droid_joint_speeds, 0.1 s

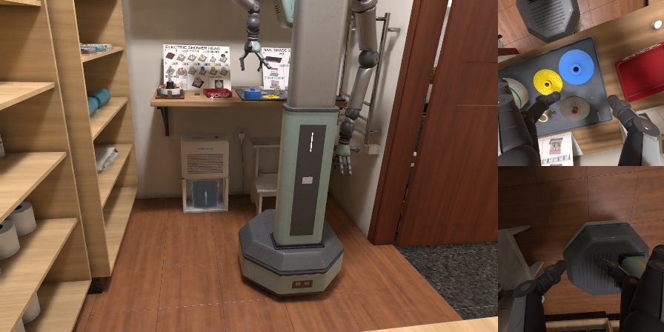R joints 19 27 -122 48 -1 -12 -62, 145 -284 534, -1 7 -100, -100 0 1, 44, tips 0 -31 145, 23 102 129, 0 30 147, -23 102 129. L joints 101 35 -122 112 -62 -1 54, 463 175 1028, 0 -1 -100, 36 93 -1, 74, tips 0 51 145, 23 -103 129, 0 -40 147, -23 -100 131. Torso joints 914. Base. Camera -1516 474 1220, 92 -14 -37, -14 -99 4

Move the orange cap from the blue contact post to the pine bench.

[0.01, 0.02, 0.00, 0.04, 0.00, -0.01, 0.00, 0.65, 0.000, 0.000, 0.000, 0.000, 0.000, 0.000, 0.000, 0.000, 0.000, 0.000, 0.000, 0.000, 0.26, 0.69, -0.19, 0.10, -0.08, 0.07, -1.04, 0.56, 0.000, -0.022, 0.001, 0.000, 0.000, 0.000, 0.000, 0.034, 0.001, 0.000, 0.000, 0.000, -0.005, 0.000, 0.000, 0.00]
